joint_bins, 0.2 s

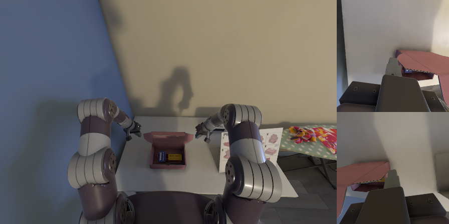R joints 9 26 37 83 34 32 -39, 505 -191 966, 17 27 -95, 5 -96 -27, 0. L joints 12 36 17 94 36 31 -44, 510 213 967, 17 -28 -95, -5 -96 27, 0. Torso joints 770. Base. Camera 26 2 1650, 73 1 -69, 2 -100 0

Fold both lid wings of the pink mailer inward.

125 126 131 129 134 125 125 0 122 126 129 130 130 125 131 0 128 128 128 128
